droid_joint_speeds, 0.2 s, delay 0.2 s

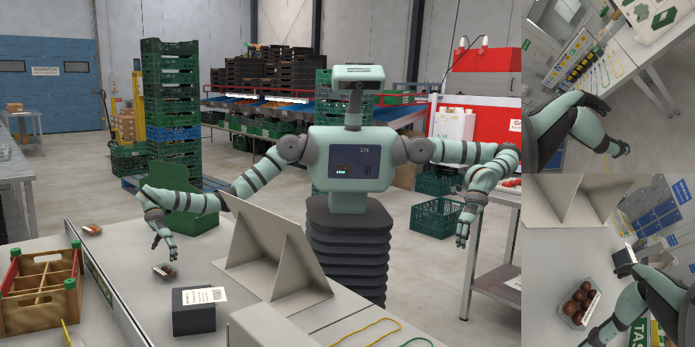R joints 21 45 58 57 97 -132 -51, 356 -650 77, 17 -9 -98, 68 73 5, 81, tips 13 -26 94, 18 105 95, 4 105 96. L joints 16 90 -20 131 91 -56 29, 379 289 165, 0 2 -100, -82 58 1, 58, tips 13 -4 105, 18 -75 105, 4 -74 105. Torso joints 319. Base. Camera 1564 -266 655, -97 -5 -24, -6 100 1

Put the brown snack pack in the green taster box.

[0.00, -0.04, 0.01, -0.06, -0.12, 0.12, -0.15, 0.00, 0.000, 0.000, 0.000, 0.000, 0.000, 0.000, 0.000, 0.000, 0.000, 0.00, 0.00, 0.00, 0.00, 0.00, 0.00, -0.01, 0.27, 0.000, 0.000, 0.000, 0.000, 0.000, 0.000, 0.000, 0.000, 0.000, 0.000, 0.000, 0.000, 0.00]
